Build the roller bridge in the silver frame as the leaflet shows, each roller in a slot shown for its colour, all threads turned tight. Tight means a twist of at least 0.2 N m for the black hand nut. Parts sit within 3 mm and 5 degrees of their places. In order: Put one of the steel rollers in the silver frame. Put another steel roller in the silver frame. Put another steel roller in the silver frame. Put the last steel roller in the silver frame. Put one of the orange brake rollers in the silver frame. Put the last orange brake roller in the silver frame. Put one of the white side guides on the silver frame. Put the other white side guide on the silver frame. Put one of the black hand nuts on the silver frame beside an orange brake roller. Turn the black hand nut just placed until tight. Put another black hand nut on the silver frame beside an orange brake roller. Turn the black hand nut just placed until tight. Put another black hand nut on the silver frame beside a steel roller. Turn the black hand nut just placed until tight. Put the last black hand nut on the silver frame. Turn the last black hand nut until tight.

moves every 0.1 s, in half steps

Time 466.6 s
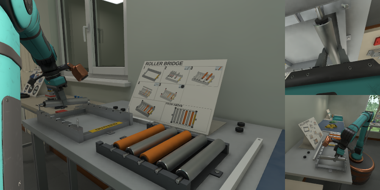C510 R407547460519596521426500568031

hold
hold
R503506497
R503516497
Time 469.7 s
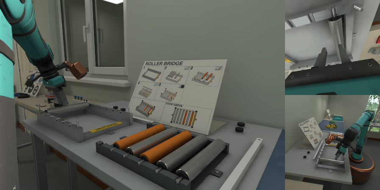C510 R411545453524594525426501567035

R587486410
R595490402497500495500
R600492399497500495500
R602492399497500495500
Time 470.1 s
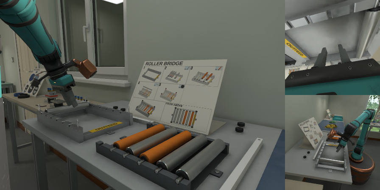C510 R428544437526594524426504567035

R602494399497500495500
R601494397497500495500
R601494397498500493500
R600492399498500493500
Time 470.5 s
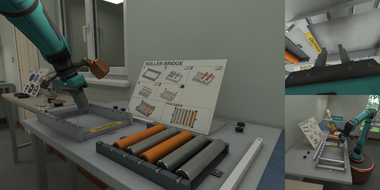C510 R445543420529593523426506567035

R602492399498502493500
R602492399497502495500
R603494397497500495500
R601494397495500495500
